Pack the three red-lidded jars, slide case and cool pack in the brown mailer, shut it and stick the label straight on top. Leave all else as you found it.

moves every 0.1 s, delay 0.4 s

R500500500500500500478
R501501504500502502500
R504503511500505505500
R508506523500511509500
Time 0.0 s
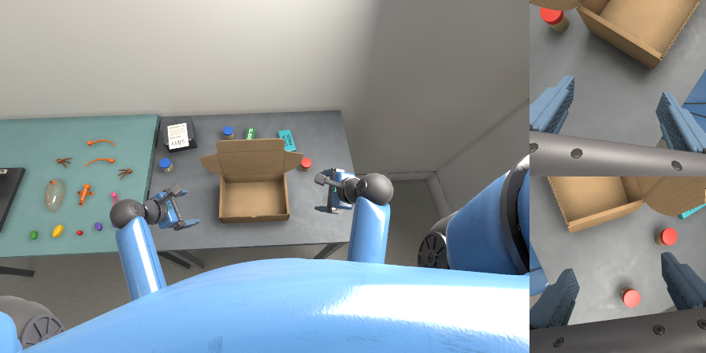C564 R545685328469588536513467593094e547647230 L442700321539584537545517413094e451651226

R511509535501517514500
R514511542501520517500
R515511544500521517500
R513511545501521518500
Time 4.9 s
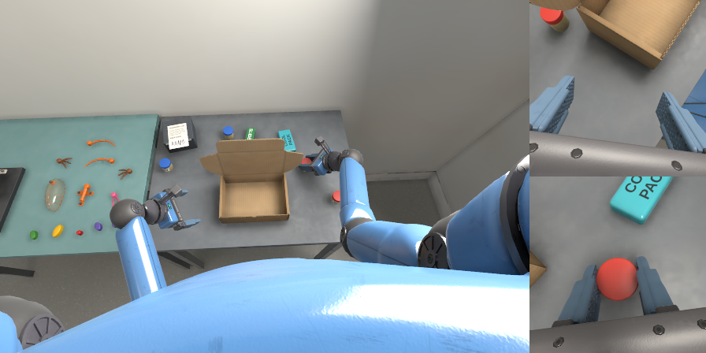C564 R541727376449577539560500580041e558647283 L442700321539584537545517413094e452651226

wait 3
R500493500
R500483500
R500469499
R500460496
R501466482500498501500
R502479464500495501500
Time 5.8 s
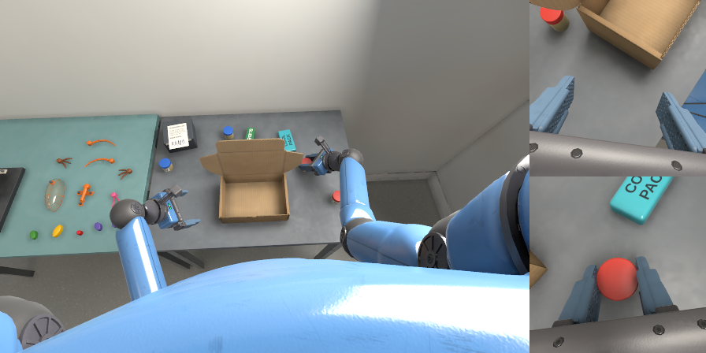C564 R541725376449577539560500580041e557648281 L442700321539584537545517413094e451651226

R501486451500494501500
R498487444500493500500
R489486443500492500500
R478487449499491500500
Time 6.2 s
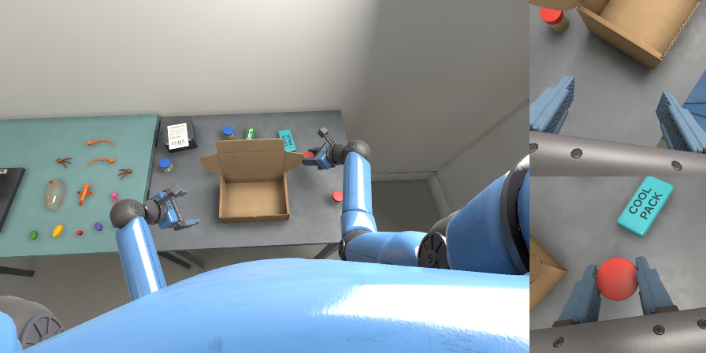C564 R542711371448576538558500581041e556650270 L442700321539584537545517413094e452651226

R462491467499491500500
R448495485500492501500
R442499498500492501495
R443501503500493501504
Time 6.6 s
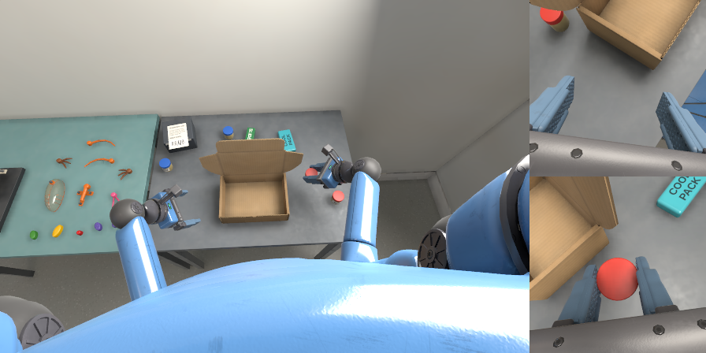C564 R539704348444577532550500587041e551651250 L442700321539584537545518413094e451651226

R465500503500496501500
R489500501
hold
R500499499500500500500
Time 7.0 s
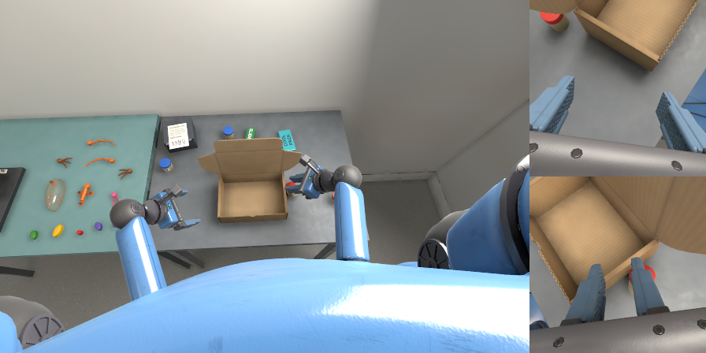C564 R514703342441577524538500593032e553651248 L442700321539584537545517413094e452651226

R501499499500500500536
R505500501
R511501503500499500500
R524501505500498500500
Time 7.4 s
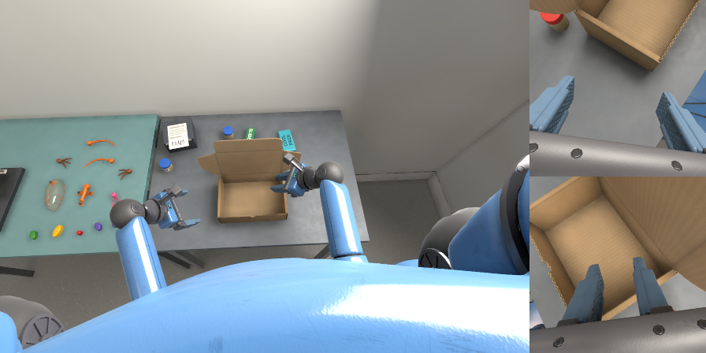C564 R511702342440577524537500593036e553651249 L442700321539584537545518413094e451651226

R537501507500497500500
R547501509500496500500
R552501510500496499500
R544507510500496499500
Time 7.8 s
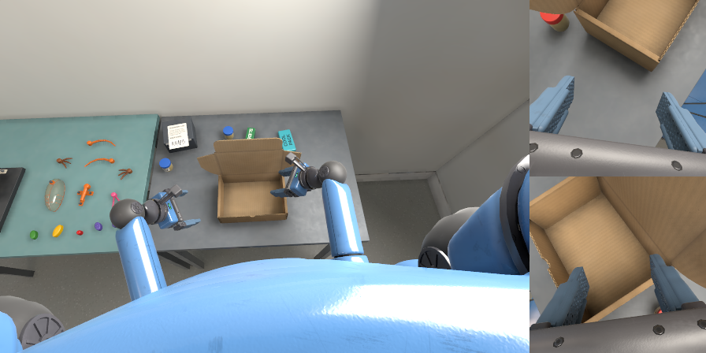C564 R517703343440577523536500593072e553651250 L442700321539584537545517413094e452651226

R529514508
R513516505
R502515502
R498509501
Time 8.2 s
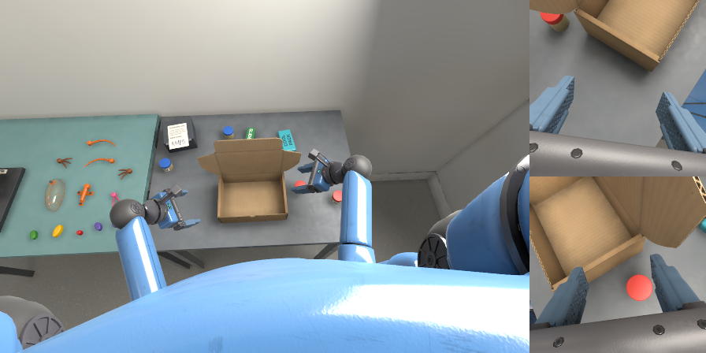C564 R537704347439576519530500595072e553651259 L442700321539584537545518413094e451651226

R498503500500499500500
hold
hold
R499504500
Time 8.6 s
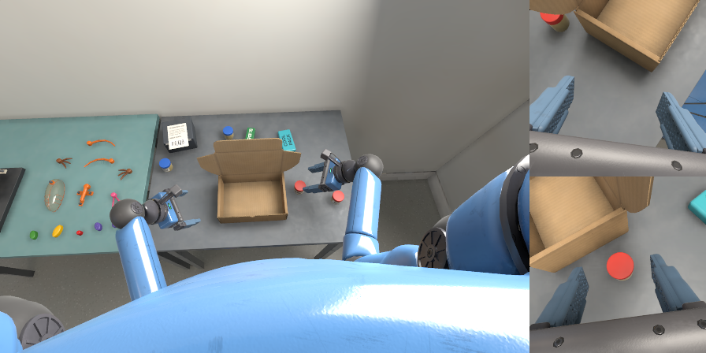C564 R540710349439577519529500596072e554651262 L442700321539584537545517413094e451651226

R497510500
R493517501
R490524502
R489527503
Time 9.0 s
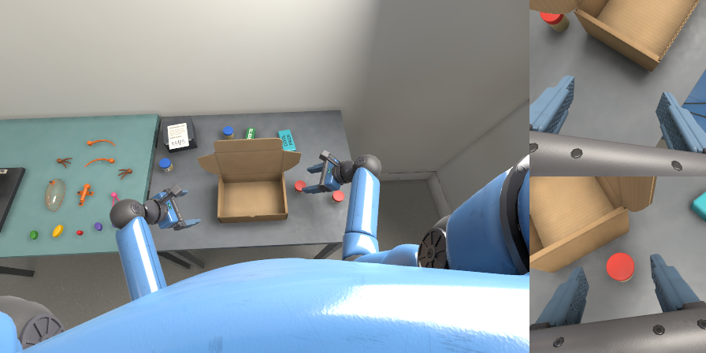C564 R539710349438577518529500596072e554651262 L442700321539584537545517413094e451651226

R490525504
R492519503
R495512501
R498505500
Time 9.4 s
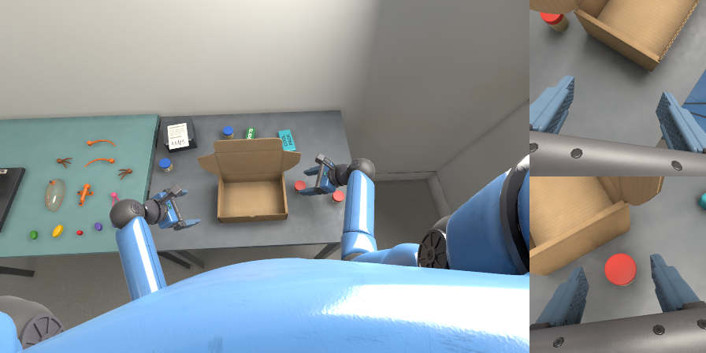C564 R536721350438577518528500596072e555651265 L442700321539584537545518413094e452651226

hold
hold
R500500500500500500464
hold
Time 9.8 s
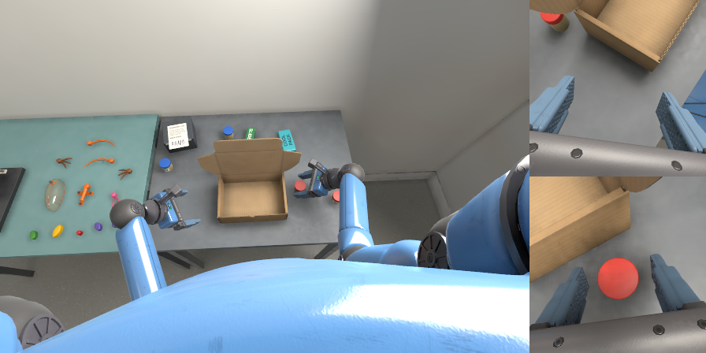C564 R533727350438577518528500596072e555651267 L442700321539584537545517413094e451651226

hold
hold
hold
hold
hold
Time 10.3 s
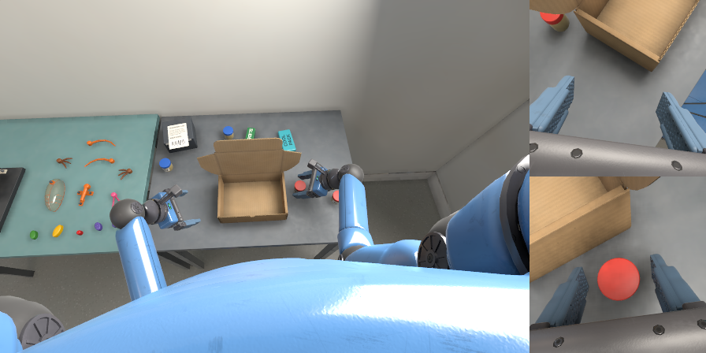C564 R533727350438577518529500596072e555651267 L442700321539584537545517413094e451651226

hold
hold
R500499500500500500490
hold
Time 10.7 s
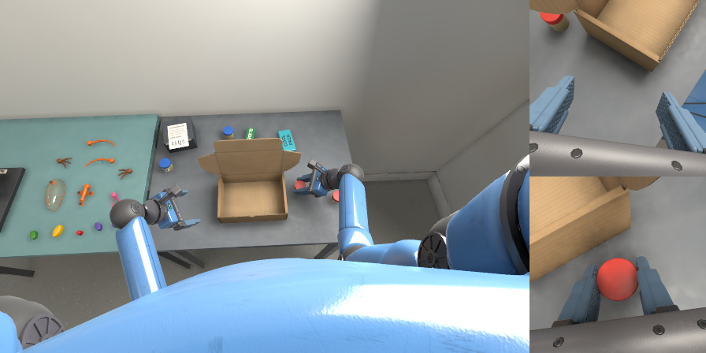C564 R533727350438577518529500596042e555651267 L442700321539584537545517413094e451651226

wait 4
R500493500
R500483500
R498468499
R494456496
R482452489500499500500
R467456483
